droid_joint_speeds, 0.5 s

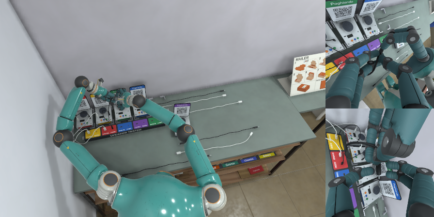R joints 117 4 -61 48 -108 46 -126, 596 331 303, 45 70 -55, 76 2 65, 25, tips 0 -22 129, 12 20 130, -12 20 130. L joints 95 83 -52 72 -60 88 -77, 574 345 323, 24 -52 -82, -15 -85 50, 0, tips 0 4 144, 12 -9 146, -12 -1 145. Torso joints 439. Base. Camera -242 -58 1388, 59 8 -80, 12 -99 -1

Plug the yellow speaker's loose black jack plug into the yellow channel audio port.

[0.00, -0.01, 0.00, -0.02, 0.00, 0.00, -0.01, 0.80, 0.000, 0.000, 0.000, 0.000, 0.000, 0.000, 0.000, 0.000, 0.000, 0.00, 0.00, 0.00, -0.01, 0.00, 0.00, -0.01, 1.00, 0.000, 0.000, 0.000, 0.000, 0.000, 0.000, 0.000, 0.000, 0.000, 0.000, 0.036, -0.136, 0.276]
